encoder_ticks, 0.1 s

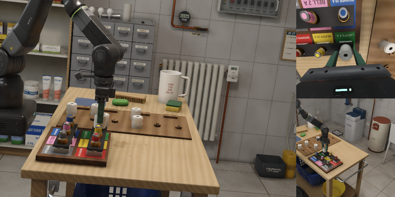R joints 27 38 90 0 51 153, 458 -272 940, 0 0 -100, -1 100 0, 50. Torso joints 476. Base. Camera 502 -1957 1447, 7 97 -24, 99 -4 10
2351,2478,3078,2048,2633,3784,50,476,0,0,2048

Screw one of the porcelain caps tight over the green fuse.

2351,2480,3077,2050,2633,3510,50,476,0,0,2048
